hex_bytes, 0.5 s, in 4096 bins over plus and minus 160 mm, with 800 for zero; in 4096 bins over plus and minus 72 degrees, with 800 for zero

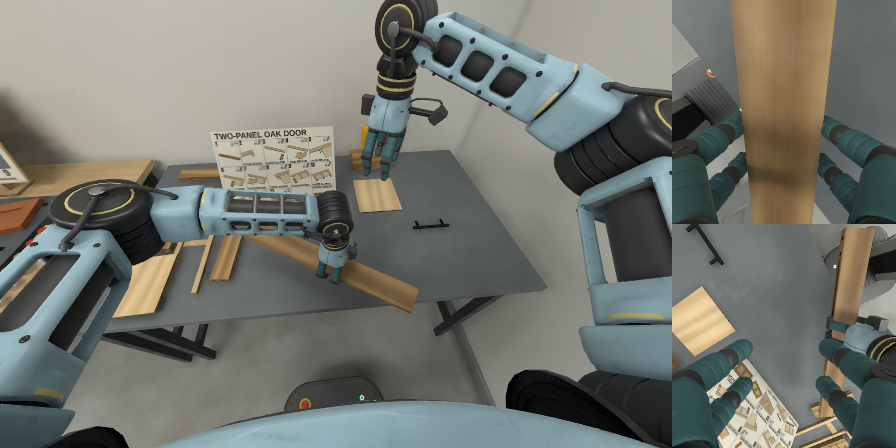R 97 287 399, 1 100 -1, -43 0 -90, 54, tips 19 -33 131, 19 36 131, -19 37 131, -19 -37 131. L 4 525 280, 4 100 7, 44 -8 89, 52, tips 19 32 130, 19 -36 131, -19 -36 131, -19 33 131. Base. Camera 664, 0 78 62, 100 0 0

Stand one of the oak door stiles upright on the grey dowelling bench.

66C8167D58007F43E7CD78008877DA80070F7C180070F7C18008F17C17A384E44E77D776BDEAAB800800800800800800800800800800800800800800800
